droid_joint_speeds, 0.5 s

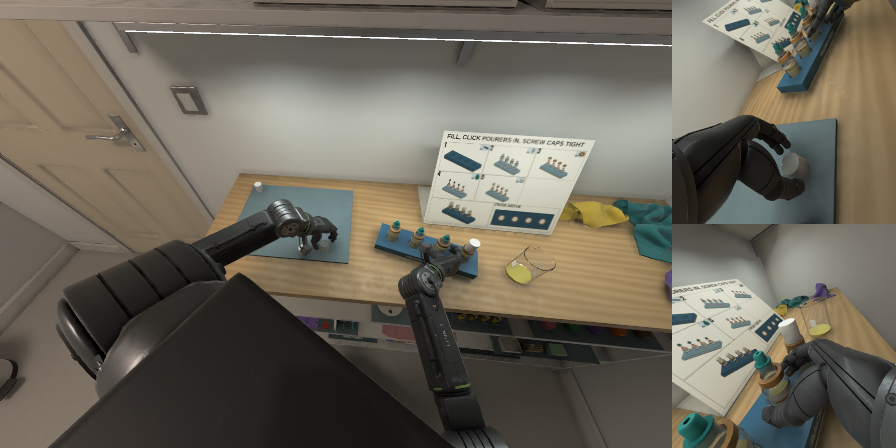R joints 15 -1 -42 83 -53 -60 144, 579 -2 907, 80 40 -45, 45 -89 0, 48, tips 13 9 104, 19 70 105, 5 69 105, -9 34 56, -18 33 50. L joints -18 47 0 123 40 -58 8, 399 297 892, 0 0 -100, -96 30 0, 41, tips 13 -12 105, 20 -66 106, 6 -66 106, -8 -34 55, -18 -33 50. Torso joints 812. Base. Head 36 52. Camera 113 46 1474, 50 36 -79, 59 -81 0

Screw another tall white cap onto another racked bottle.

[0.00, 0.00, 0.00, 0.00, 0.00, 0.00, 0.00, 0.39, 0.000, 0.000, 0.000, 0.000, 0.000, 0.000, 0.000, 0.000, 0.000, 0.000, 0.000, 0.000, 0.000, 0.000, 0.000, 0.00, 0.00, -0.01, -0.01, -0.01, 0.01, 0.00, 0.49, 0.000, 0.000, 0.000, 0.000, 0.000, 0.000, 0.000, 0.000, 0.000, 0.000, 0.000, 0.000, 0.000, 0.000, 0.000, 0.000, 0.000, 0.000, 0.000, 0.00, 0.00]
